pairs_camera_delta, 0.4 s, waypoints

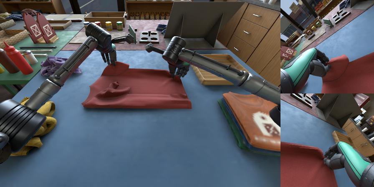R 164 -88 582, 6 63 77, 55 -67 50, 0, tips 16 44 122, 22 57 126, 4 56 124, -12 53 122, -28 55 109. L -135 -154 608, 0 62 79, 12 78 -61, 0, tips 16 -44 121, 20 -59 125, 4 -57 124, -13 -55 121, -28 -57 109. Base. Head 0 30. Camera 379, 0 -70 -71

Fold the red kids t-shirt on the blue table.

R: position x=+0 y=-2 z=-10 rotation rx=+2.5 ry=-7.8 rz=-9.4 thumb thumb_x=+0 thumb_y=+10 thumb_z=-4 index index_x=-1 index_y=-9 index_z=-3 middle middle_x=+1 middle_y=-2 middle_z=-1 ring ring_x=+0 ring_y=-1 ring_z=+0 little little_x=+0 little_y=-1 little_z=+0 | L: position x=+0 y=+3 z=-34 rotation rx=+3.3 ry=+1.7 rz=+2.2 thumb thumb_x=+0 thumb_y=-7 thumb_z=-3 index index_x=+0 index_y=+8 index_z=-3 middle middle_x=+0 middle_y=+2 middle_z=-1 ring ring_x=+0 ring_y=+0 ring_z=+0 | base forward=+0 left=+0 turn_left=+0.0 | head pan=-0.2 tilt=+0.0
